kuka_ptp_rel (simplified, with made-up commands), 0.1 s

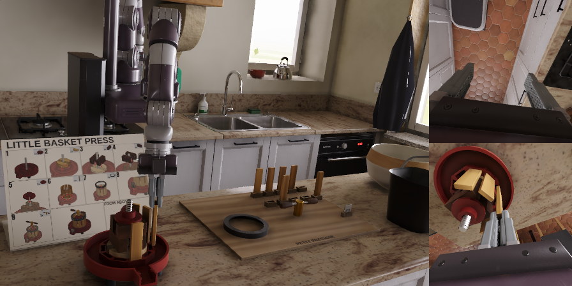R joints 113 38 32 80 4 19 -10, -123 -626 181, -6 -20 -98, 96 -29 0, 8. L joints 60 -9 29 120 0 40 -60, 189 415 354, 0 0 -100, 0 100 0, 94. Torso joints 996. Base. Camera -545 -1574 623, 50 82 -26, 86 -50 10

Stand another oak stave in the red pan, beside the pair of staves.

R: PTP_REL {A1 0.22, A2 0.28, A3 0.07, A4 -0.16, A5 0.16, A6 -0.18, A7 -0.37}
R: GRIP(0.0)
